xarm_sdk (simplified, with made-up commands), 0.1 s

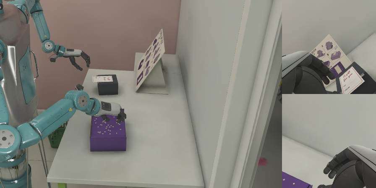R 477 -170 201, 13 50 -86, 99 -2 13, 26, tips 15 27 124, 21 67 126, 4 68 126. L 330 460 148, 50 4 -87, -86 -7 -50, 28, tips 15 -25 125, 21 -68 126, 4 -68 126. Base. Camera 442 -1317 933, 11 87 -47, 99 -10 5
right.set_servo_cartesian([476.8, -169.8, 201.2, 171.1, -29.6, 93.0])
right.set_gripper_position(230)
right.move_thumb(15.1, 26.5, 124.1)
right.move_index(20.7, 67.4, 125.7)
right.move_middle(4.1, 67.6, 125.5)
left.set_servo_cartesian([330.0, 459.8, 148.3, -150.0, -0.3, -85.2])
left.set_gripper_position(247)
left.move_thumb(15.1, -25.4, 124.6)
left.move_index(21.1, -68.4, 125.8)
left.move_middle(4.0, -68.2, 125.7)
base.move(0.0, 0.0, 0.0)

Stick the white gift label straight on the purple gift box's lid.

right.set_servo_cartesian([476.8, -169.8, 201.2, 171.2, -29.7, 92.9])
right.set_gripper_position(228)
right.move_thumb(14.9, 26.8, 124.3)
right.move_index(20.6, 67.6, 125.7)
right.move_middle(4.1, 67.6, 125.6)
left.set_servo_cartesian([332.2, 456.4, 136.1, -144.7, -0.2, -85.2])
left.set_gripper_position(245)
left.move_thumb(15.1, -25.6, 124.5)
left.move_index(21.1, -68.3, 125.9)
left.move_middle(4.0, -68.1, 125.7)
base.move(0.1, 0.1, 0.0)
